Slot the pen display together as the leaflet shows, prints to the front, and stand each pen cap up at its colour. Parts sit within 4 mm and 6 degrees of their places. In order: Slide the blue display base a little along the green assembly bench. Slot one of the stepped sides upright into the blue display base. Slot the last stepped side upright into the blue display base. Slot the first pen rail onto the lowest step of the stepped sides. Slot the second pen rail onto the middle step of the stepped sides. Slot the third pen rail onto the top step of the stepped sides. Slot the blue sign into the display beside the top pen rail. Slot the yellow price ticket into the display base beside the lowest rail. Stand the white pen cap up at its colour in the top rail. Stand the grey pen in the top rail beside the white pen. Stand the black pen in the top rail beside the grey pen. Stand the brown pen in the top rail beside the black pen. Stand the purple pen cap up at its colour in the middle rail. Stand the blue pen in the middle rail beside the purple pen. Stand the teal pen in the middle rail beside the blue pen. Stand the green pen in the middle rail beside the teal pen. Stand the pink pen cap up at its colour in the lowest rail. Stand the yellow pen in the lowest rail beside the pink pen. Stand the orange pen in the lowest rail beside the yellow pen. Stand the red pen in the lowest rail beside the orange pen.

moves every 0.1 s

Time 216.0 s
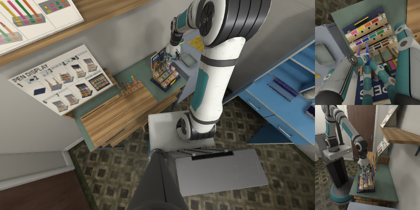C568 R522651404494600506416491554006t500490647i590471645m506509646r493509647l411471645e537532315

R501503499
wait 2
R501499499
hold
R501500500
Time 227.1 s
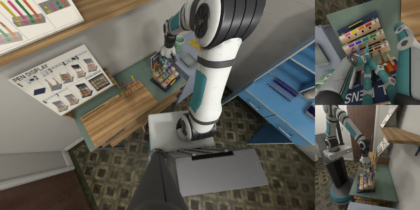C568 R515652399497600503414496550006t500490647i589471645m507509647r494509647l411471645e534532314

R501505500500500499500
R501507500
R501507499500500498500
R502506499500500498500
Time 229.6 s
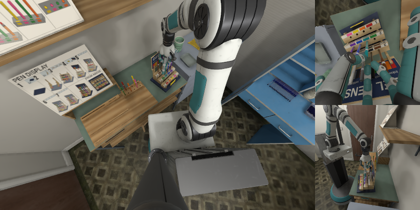C568 R513647398501600503412499548015t500485647i612464630m509513647r491513647l387463629e533530311

R464470477500484500500i501500499
R450478469500476501500
R442488464499471501500l497499497
R439495462499468501500l497499498
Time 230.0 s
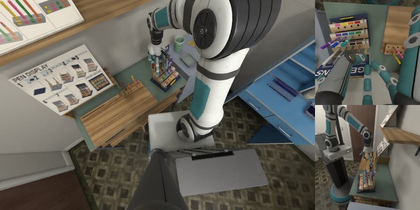C568 R493637386500600503402499518015t500485647i613464629m509513647r491513647l390464632e530527302

R437498463499465501500
R438500462499464502500
R438503462498464502500
R438507464498464501500
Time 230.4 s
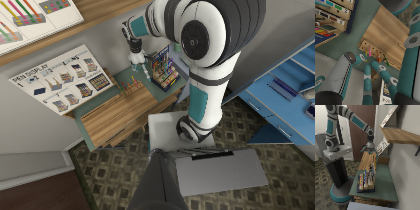C568 R466638370498600501406498465015t500485647i613464629m509513647r491513647l388464629e523527298

R437513466499465501500
R440524469499468501500
R444535474499472501500
R454542483499478502500
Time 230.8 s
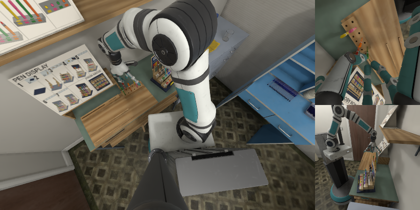C568 R440647357498600498433498425015t500485647i613464629m509513647r491513647l388463629e508533302

R468545492499487502500
R483540498499494501500
R493530501
R498517501
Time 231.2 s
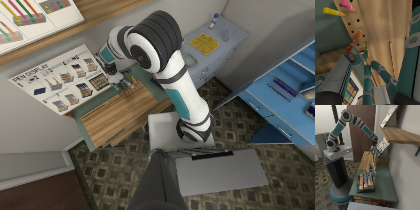C568 R430664355498600496444496417015t500485647i613464629m509513647r491513647l388463629e498541307

R500506500
hold
hold
hold
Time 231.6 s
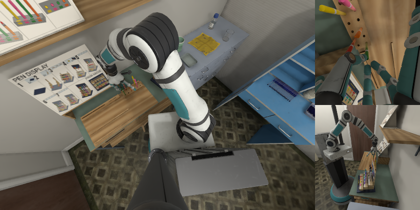C568 R430666355498600497443496418015t500485647i613464629m509513647r491513647l388463629e497542308

R501504499500499501500
R502509499
R502511499
R501509499501500501500
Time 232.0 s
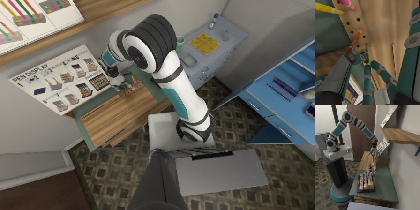C568 R430670355497600497444495417015t500485647i613464629m509513647r491513647l388463629e496543309

hold
R501500499
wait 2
Rt500505500m498497500r502497500
Rt500506500m497495500r503495500
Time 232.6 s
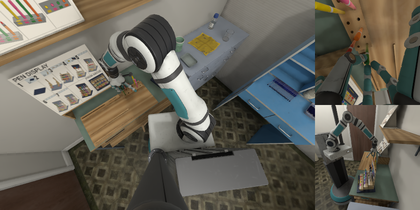C568 R430671355496600497444496417014t500485647i613464629m509513647r491512647l388463629e495544309

Rt500506500
Rt500506499m496495499r504495499
Rt500503498m498498498r502498498
Rt500506495i497501503m496496496r504495496l502501502
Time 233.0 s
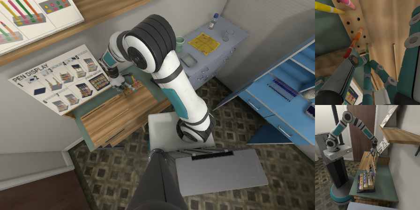C568 R429671355496600497444496417007t500490648i613464629m507510648r493510648l388463629e495544309

Rt500509494i494502505m495494495r505494495l506502505
hold
Rt500508496i494502505l506502505
Ri494502505l506502505
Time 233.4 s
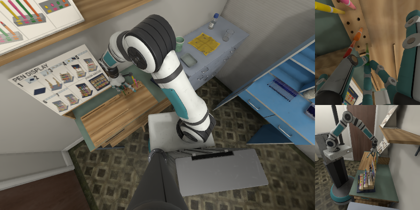C568 R430671355496600497444496417006t500490647i606466635m507509647r493509647l394466634e495544309

Ri494502505l506502505
Ri494502504l506502504
R502495499i494502504l506502504
R502489499i493502504l507502504
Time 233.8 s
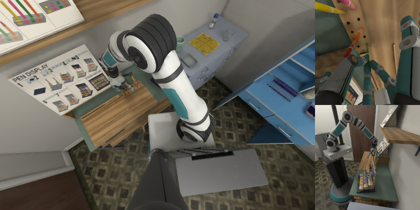C568 R430670355496600497444496417006t500490647i599468640m507509647r493509647l401468640e496543309

R501482499i493502504l507502504
R501474499i494502503l507502504
R503466499i495502503l507502504
R508459497500501500500i496501502
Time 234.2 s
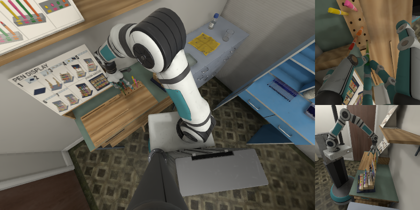C568 R430658355496600497444496417006t500490647i592470644m507509647r493509647l409470644e500539306

R518454499500506500500
R531450504500513500500
R543454511499521499500
R552464518499528499500
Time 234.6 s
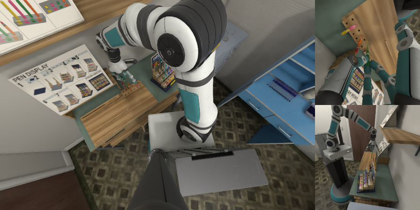C568 R445638358496600498426495433006t500490647i590471645m507509647r493509647l411471645e513530299

R558475524500533499500
R560484528500536500500
R561491530500537500500
R561496532500538499500
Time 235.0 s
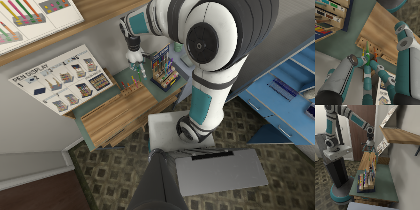C568 R470632371495600501402495480006t500490647i590471645m507509647r493509647l411471645e526525295

R561500532500538499500
R561504532500536499500
R560509532500534499500
R558515531500531499500
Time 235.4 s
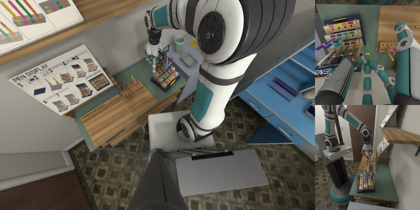C568 R495635385496600502406495533006t500490647i590471645m507509647r493509647l411471645e531525298

R549522526500525499500
R536528518501518499500
R522528510501511499500
R510523504
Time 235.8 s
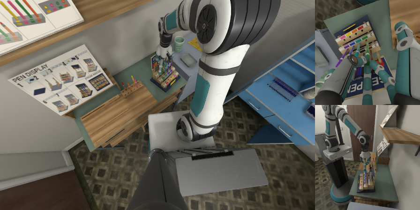C568 R508646392497600503416496554006t500490647i590471645m507509647r493509647l411471645e533528306

R503514501
hold
R501500499
hold
hold
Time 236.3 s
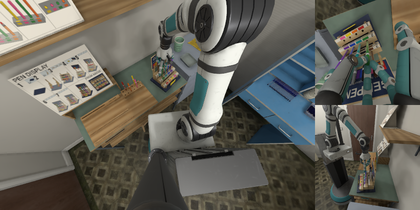C568 R509649392497600503416496554006t500490647i590471645m507509647r493509647l411471645e533529308

R502501499
R503503499
R503504498
R502503499
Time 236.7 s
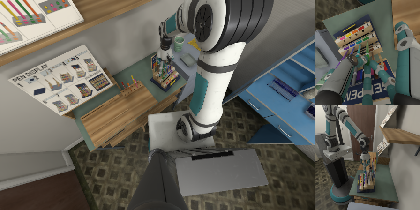C568 R509650392497600503416496554006t500490647i590471645m507509647r493509647l411471645e533529309

R501503499
R501503499
R501502499
hold
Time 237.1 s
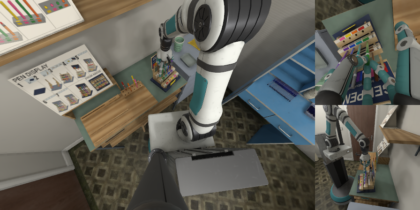C568 R509651392497600503416496554006t500490647i590471645m507509647r493509647l411471645e532530310

hold
R501501498
R500504498500500499500
R500506498500500498500
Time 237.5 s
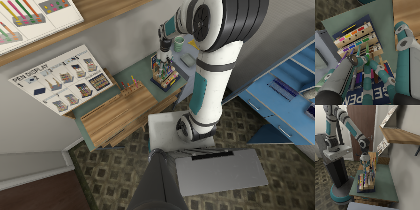C568 R509653392499600503416497554006t500490647i590471645m507509647r493509647l411471645e532530310

R501507499501500498500
R501506499501500498500
R501504499
R501501499500500499500
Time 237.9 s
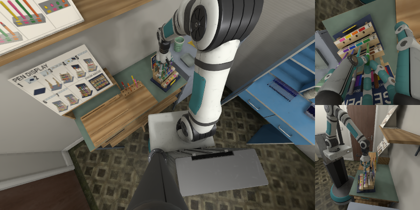C568 R509656392501600504416499554006t500490647i590471645m507509647r493509647l411471645e531531311

R502500499
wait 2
R501499499t500506497i499500500m497496498r503495497
Rt500502499m499499499r501498499
Rt500499500i501500500m500501500r500501500
Ri501500500r500501500
Rt500499500m501501500r500501500
Rr499501500
Rt500497500m502503500r498503500
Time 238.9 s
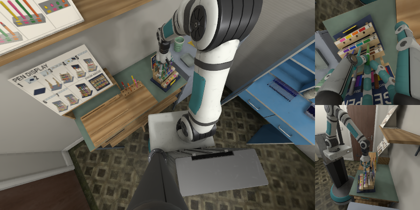C568 R509656392502600504416499554010t500488647i591471645m508511647r492511647l411471645e531531312

hold
Rt500497500i505498497m501502500l494498497
Ri513496492l487496492
Ri513496492r500500499l482494489
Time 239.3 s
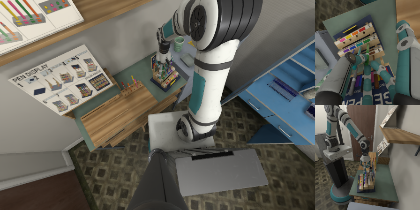C568 R509656392502600504416499554016t500485647i595469642m509513647r490513647l406469643e531531312

R501497499t500500499i513496491l485495489
R500493500i511496491l488496491
R500488500i509497493l493498494
R501484498i506498495
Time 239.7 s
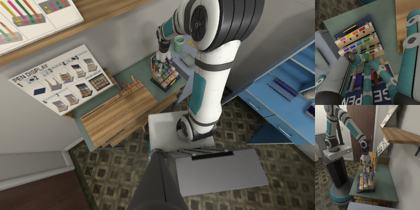C568 R509653392502600504416499554015t500485646i609464632m509513647r491513646l389464631e531530311

R501477494500496500500i503499497l498500498
R497471489500490500500l497499497
R478469482499478500500i502499498
R456472478499466500500
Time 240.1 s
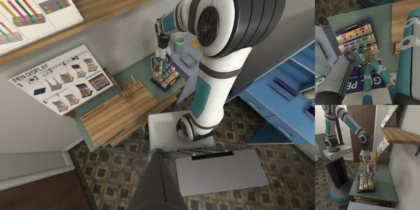C568 R504642388501600504408499538015t500485646i609464633m509513647r491513646l389464631e532527302

R441482479499457500500
R435492481498452500500
R435502483498450500500i501500499
R437511484498450500500
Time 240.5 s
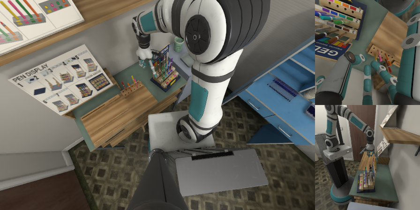C568 R477638380500600502405500470015t500485646i612463629m509513647r491513646l388463630e525527301

R442527485498453500500
R449542487499459500500
R466550491500471500500
R483548495500483501500
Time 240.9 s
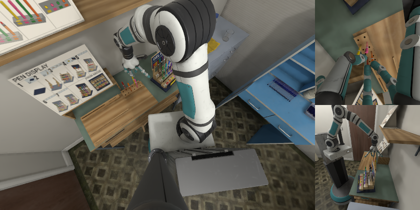C568 R456654374501600500438501421015t500485646i611464631m509513647r491513646l388463630e511535309

R495537498500492501500
R500525499
R501512499
R501503499
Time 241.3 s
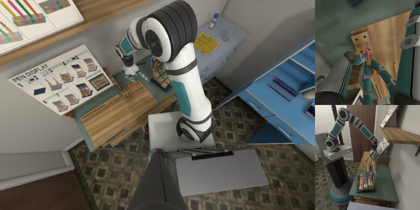C568 R454666374501600500444500417015t500485646i611464631m509513647r491513646l388463630e507540314

hold
hold
R502504500
R502510500
